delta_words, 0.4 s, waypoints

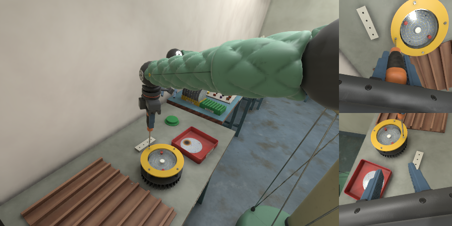R 31 393 792, -9 70 -70, -99 0 13, 50. L -39 427 590, 0 100 0, 34 0 -94, 27. Base. Camera 658, 5 53 84, 100 -9 0

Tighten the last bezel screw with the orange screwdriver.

R near 1 tipright 1 L right 0 ccw 50 close 26 B500500500
